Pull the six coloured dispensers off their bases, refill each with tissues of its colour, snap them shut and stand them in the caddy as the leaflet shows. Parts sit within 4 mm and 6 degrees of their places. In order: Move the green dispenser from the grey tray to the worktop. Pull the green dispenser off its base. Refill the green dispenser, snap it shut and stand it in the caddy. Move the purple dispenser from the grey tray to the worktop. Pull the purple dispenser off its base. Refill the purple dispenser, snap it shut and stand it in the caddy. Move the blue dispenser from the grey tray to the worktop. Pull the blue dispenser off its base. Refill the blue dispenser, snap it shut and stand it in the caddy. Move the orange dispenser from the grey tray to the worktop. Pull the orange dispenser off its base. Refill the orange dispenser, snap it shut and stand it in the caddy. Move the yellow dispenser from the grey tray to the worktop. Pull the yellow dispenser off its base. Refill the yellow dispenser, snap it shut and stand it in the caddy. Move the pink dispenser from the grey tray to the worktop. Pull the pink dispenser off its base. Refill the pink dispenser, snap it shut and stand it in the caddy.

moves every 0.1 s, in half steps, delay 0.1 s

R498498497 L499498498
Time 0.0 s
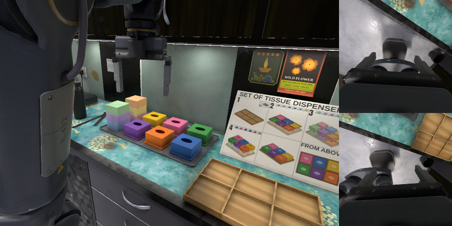C521 R483533363500600500598500481110e471489287 L409546389500600500598500481110e345488344

R498492497 L499492498
R499478498e500482500 L498480497e500482500
R499462498e500464500 L498464497e499464498
R498454497e500452500 L498452497e499452498
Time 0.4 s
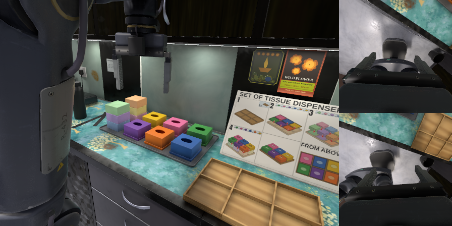C521 R483530363500600500598500481110e471488287 L409544389500600500598500481110e345487344

R498456497e500454500 L499456498e500454500
R497466500e500462500 L499466498e500462500
hold
hold
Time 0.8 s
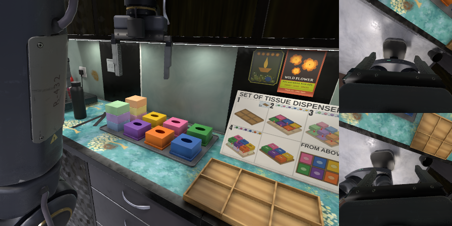C521 R483522363500600500598500481110e471479287 L409536389500600500598500481110e345478344

L498498497
hold
R498496497
B501500499
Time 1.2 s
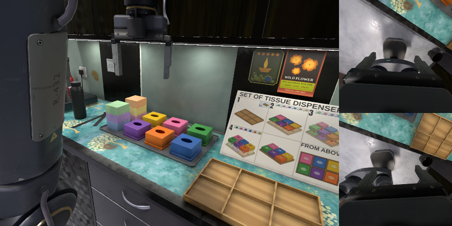C521 R483523363500600500598500481110e471479287 L409536389500600500598500481110e345477344

B507503491
B518508477
B532514460
B544518446
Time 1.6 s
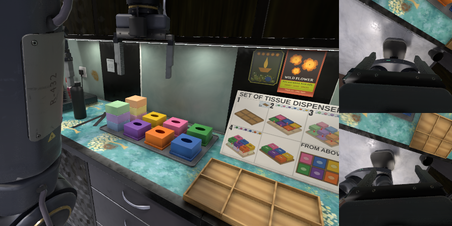C521 R484522363500600500597500477110e470479289 L412535392500600500597500476110e346477349

B554521434
B557522430
B559523427
B557522430
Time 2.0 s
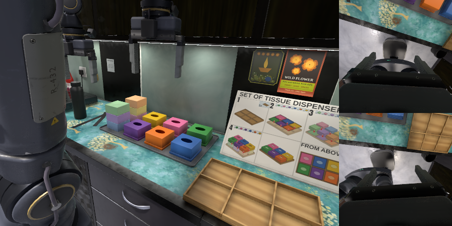C521 R492522370500600500591500459110e464479297 L426536411500600500591500459110e352477377

B550519439
B540516450
B527511465
B514506482
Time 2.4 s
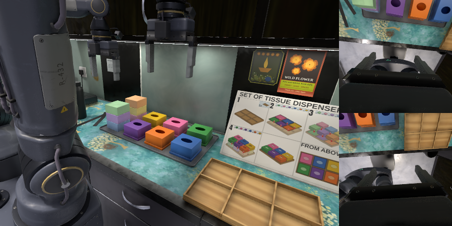C521 R500522373500600500583500445110e460479306 L442536425500600500583500445110e364477405

hold
hold
hold
R501500503
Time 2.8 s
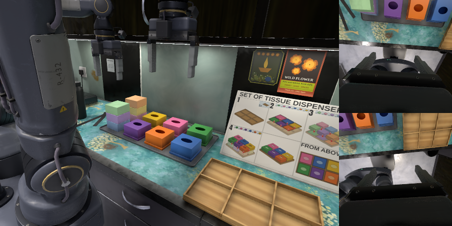C521 R500522372500600500582500443110e459479308 L443535425500600500582500443110e366477410

hold
hold
hold
hold
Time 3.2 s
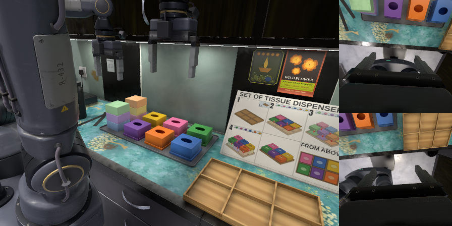C521 R501522373500600500582500443110e459479308 L443536426500600500582500443110e367477410

hold
R503520511501500498500 L493510501494492499500
R510544524504500497500 L490524501488484498500
R518570539504498497500 L486538504481476497500
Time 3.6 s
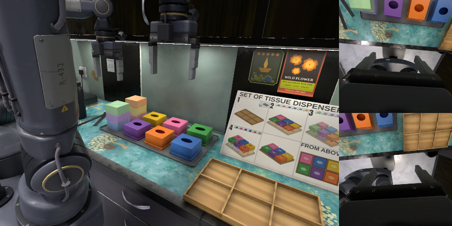C521 R501525374500600500582500443110e460479309 L443537426500600497584498446110e366477410

R524584549506498497500 L486546506478472495500
R526592553507498495500 L483550507476470494500
R525596554507500495500 L483552507473470495500
R523594554507500495500 L484550505473470495500
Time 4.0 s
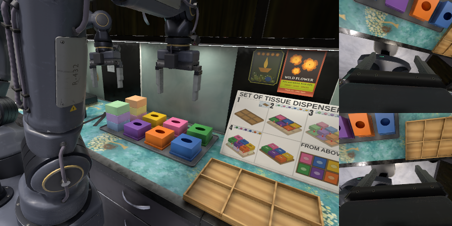C521 R506542385503600504583500444110e465479313 L440547427506598482593488464110e364478412

R525596554507500495500 L486550506473468495500
R527592555507498495500 L486548506476468494500
R529590556507498495500 L486548506476468494500
R529586559507498495500 L485548508475470496500
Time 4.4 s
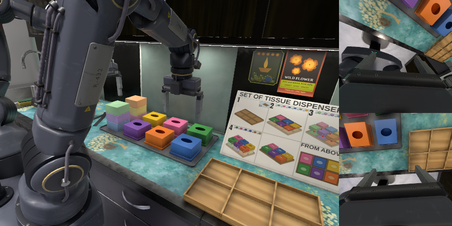C521 R512562396505600508584500445110e475481322 L438557428515593467597480489110e362479415

R531586565507500495500 L485548508473470495500
R534582571507500495500 L486548509473470495500
R536574576507498495500 L486548509475468496500
R540566581507498495500 L486548509475470496500
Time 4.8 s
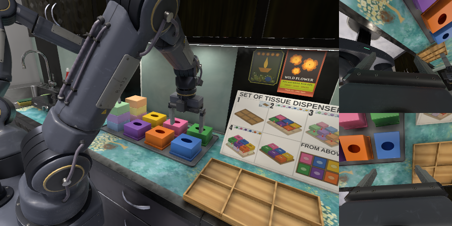C521 R519579410508599513584500445110e487487334 L435567430527585454596477514110e361480419

R542558586510498494500 L486548509476470494500
R545544593510498494500e544554569 L486548509474468493500
R549530599511498492500e539558571 L486548509473468495500
R551520600508500493500e531560573 L488546509475470496500
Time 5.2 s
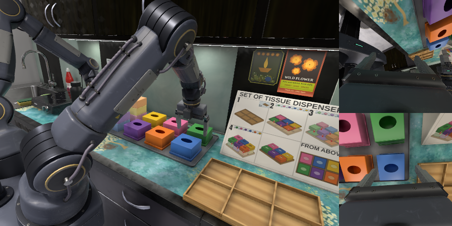C521 R527591428511598518585501447110e497497349 L433578432541575447590479539110e361483425

R551516603508500493500 L487546511475470496500
R548512596507498495500 L487546511475468496500
R544510587507498495500 L487548511473468495500
R534506568 L487548511476468494500
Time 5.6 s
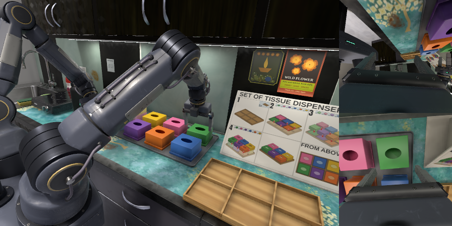C521 R538595448514596523585500448110e502509363 L431587435555563445578485561110e363488433

R524504549505500496500 L486546513476470494500
R512500525 L487544511475472496500
L490540510478474495500
R501496498 L491532509483478498500
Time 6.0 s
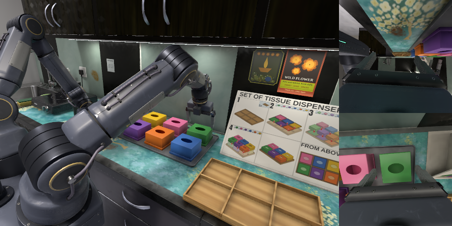C521 R542596456515596525585500448110e503517372 L428597438568552448563495577110e362495443

L492522507489484499500
L496510503494492499500
hold
hold
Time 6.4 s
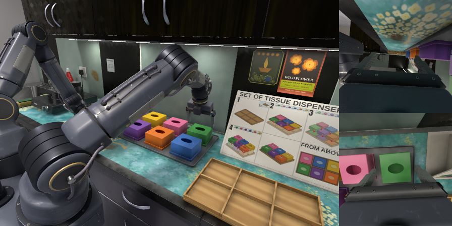C521 R542596456516595525585500448110e503517372 L427601439574547451555500583110e361501449

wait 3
R498496499 L497498496
hold
hold
R499498497
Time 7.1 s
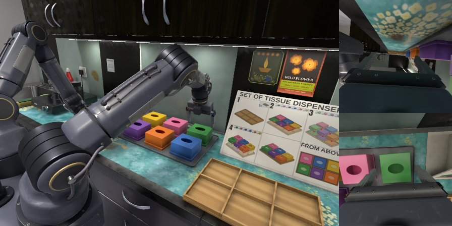C521 R542595456516595525585500448110e503517372 L427601439574547451555500583110e361501449

hold
R499502497
R498520499
R498542499
R498550499
R499542497
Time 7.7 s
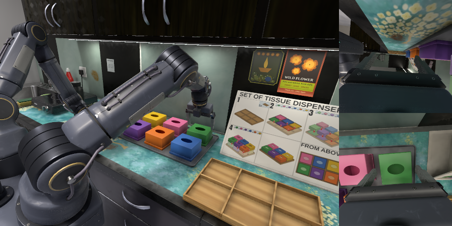C521 R542600456516595525585500448110e504519373 L427601439574547451555500583110e361501449

R499524497
hold
R498498499
R498498499500500500476
